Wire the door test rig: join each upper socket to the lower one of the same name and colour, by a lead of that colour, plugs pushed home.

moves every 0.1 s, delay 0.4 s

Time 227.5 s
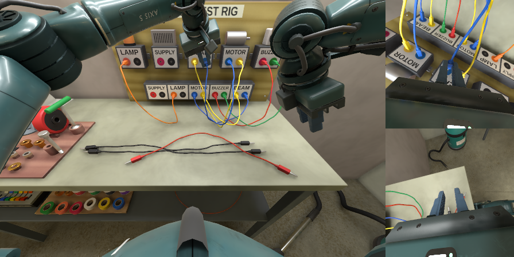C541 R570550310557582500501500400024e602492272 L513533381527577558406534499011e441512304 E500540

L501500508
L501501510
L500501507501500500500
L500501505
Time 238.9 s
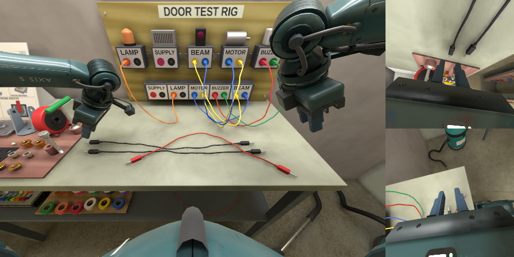C541 R570551310557582501501500400024e602492272 L415573329443582497505500400024e392510282 E500540

L500507500
hold
L500502500500500500476
hold
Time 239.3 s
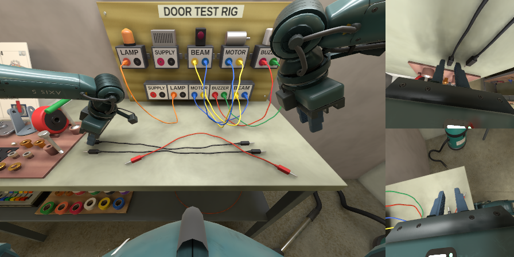C541 R570551310557582500501500400024e602492272 L414581329443582497505500400024e392513284 E500540

hold
hold
hold
hold
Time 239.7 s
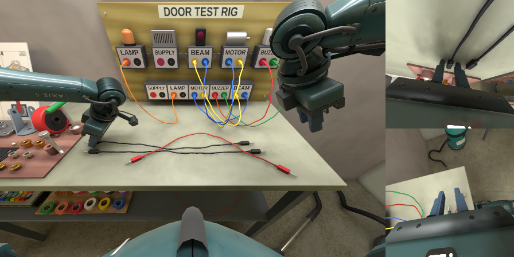C541 R570551310557582501501500400024e602492272 L414583329442582497505501400022e392514284 E500540

R498506497500505500500 L502492500499501499500
R496512494500509500500 L506482501500503499500
R496516491500511500500 L514476504500509500500
R495518490500513500500 L523478506500515501500
R495519491500514500500 L528482508500518500500
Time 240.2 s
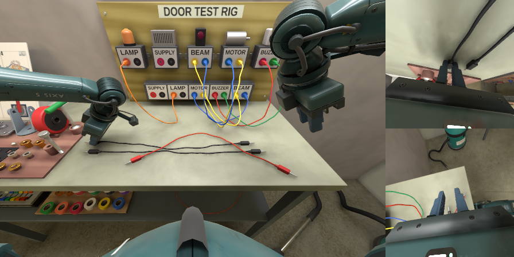C541 R570551310557582500501500400024e602492272 L414583329442582497505501400011e392514284 E500540

R495519491500514500500 L529486510500519500500
R495520491500514500500 L530488510500519500500e515489505
R496521492500514500500 L531490510500518500500e515489505
R497520494500513501500 L531491510500518499500
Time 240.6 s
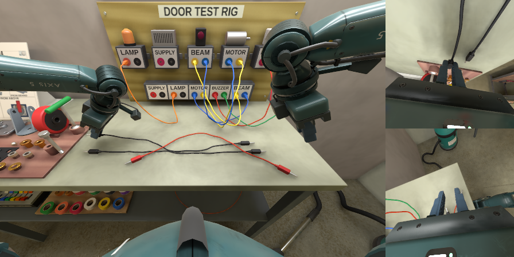C541 R568557306557582491484500401024e600493275 L420574331443582505492500400011e394510284 E500540

R498518497500511501500 L531491511500519499500
R499513499500507500500 L531492511500518500500
R499509500500503500500 L531492512500518500500
L530492514500519500500
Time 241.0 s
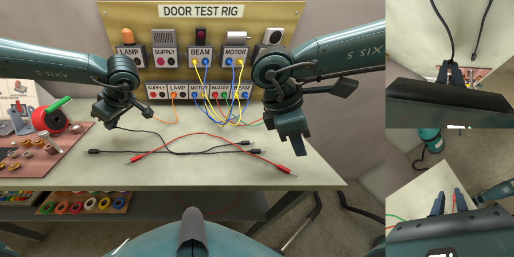C541 R566564303555582481466500406024e598495279 L432569334445582519468500405011e400505286 E500540

R500501500 L528493515500519499500
L527493518500518499500
L525494521501518500500
L522496524501519500500
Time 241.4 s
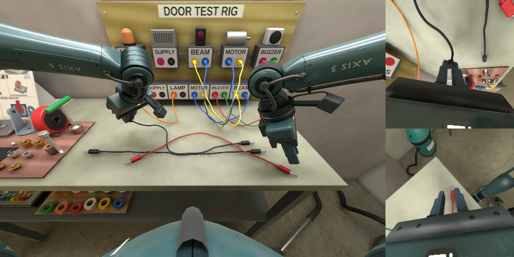C541 R565572301551582473453500412024e598498282 L447565340454582534440500420011e406503289 E500540

L517497527500518500500e504503504
L511499531500518499500e501505504
L505502533500519499500
L501504534500519500500
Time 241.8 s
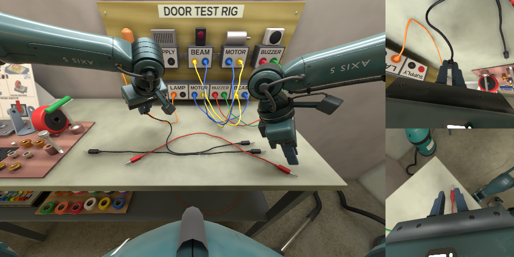C541 R565572301551582473453500412024e598498282 L459562347465582546420500440011e411503292 E500540

L500505533501518500500
L500508531501518500500
L499509529500517500500
L500510525500513500500
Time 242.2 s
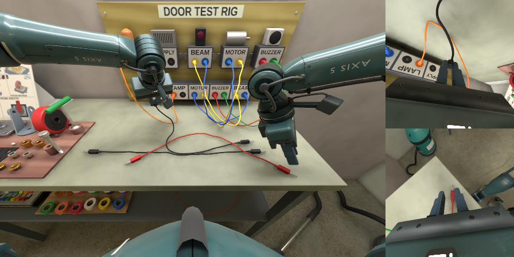C541 R565572302551582473453500412024e598498282 L465561361480582553407500464011e411506294 E500540

L500510519500509500500
L501508513501505500500
L500505508
L500503504500501500500
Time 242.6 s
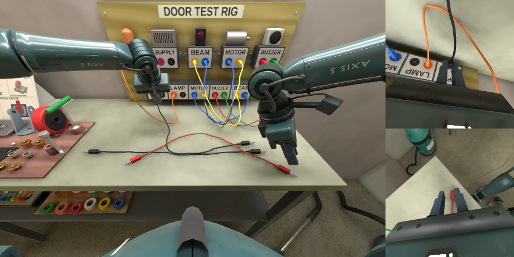C541 R565572301551582473453500412024e598498282 L465564373493582557401500488011e409513296 E500540

hold
hold
hold
hold
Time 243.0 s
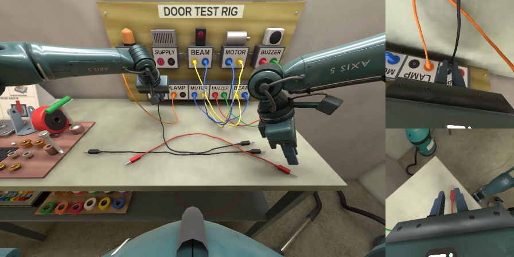C541 R565572301551582473453500412024e598498282 L465568381499581558400500499011e410516298 E500540

R500508499 L500500502
R499516499e496503505 L499501505
R499520500 L500501506
R499520500 L500500505
R500519499 L500500505
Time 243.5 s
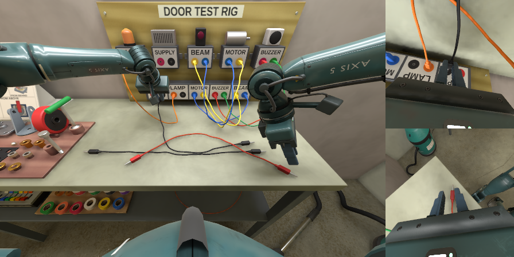C541 R565572301551582473453500412024e598498282 L465568381500582558400500500011e410517298 E500540

R500515500 L500501506
R500510500 L500501508
R500507500 L500500510501500500500
L500500508
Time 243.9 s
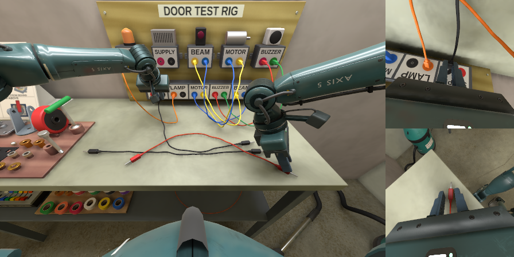C541 R565581301551582473453500412024e597500285 L464568384500582558400500500011e411517299 E500540

hold
hold
hold
R500503501500500500476 L500501506
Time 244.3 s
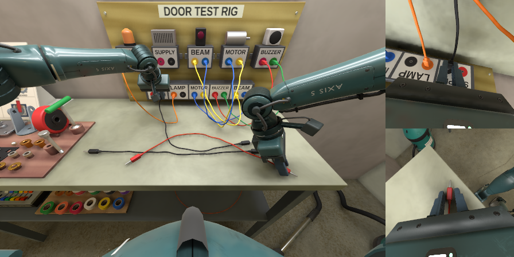C541 R565584301551582473453500412024e596502288 L465568387500582558400500500011e413518301 E500540

L499501510502501500500
L500502513503501500500
L499503515504500500500
L499503517503500500500
L499503515501500500500
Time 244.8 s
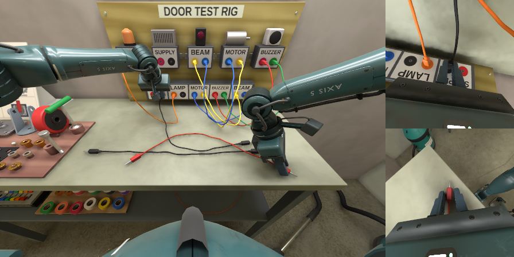C541 R565584301551582472453499412019e596502288 L465568388500582558400500500011e414519301 E500540

L499504516
L499504517504501499500
hold
hold
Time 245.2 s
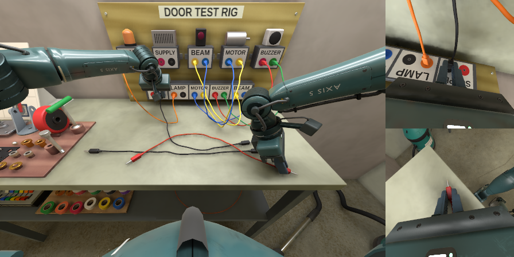C541 R565584302551582473453500412011e596503289 L465568390500581559400500501011e415520302 E500540

L499502509502500500500
L499500502501500500513
L500500501500500500500
L501501499
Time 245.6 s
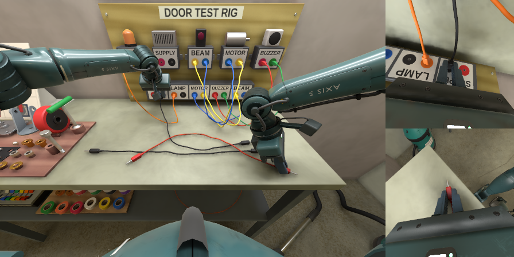C540 R565584302551582473453500412011e596503289 L465568390500582558400500501011e415520303 E500540

hold
hold
hold
R501501501501499500500 L500499499
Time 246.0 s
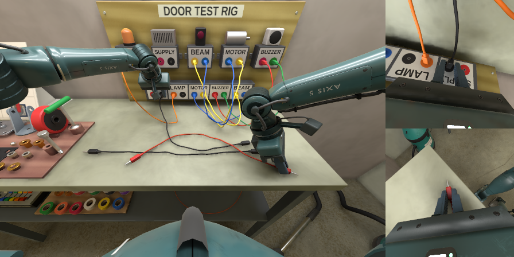C541 R565584301551581472453499412011e596502288 L464568390500582558400500500022e415519301 E500540

R499493502501498500500 L499492494e496491495
R496481503502496500500 L498483487500499500500
R489470507503491499500 L494479477500493500500
R483466512504486498500 L490482470500486500500
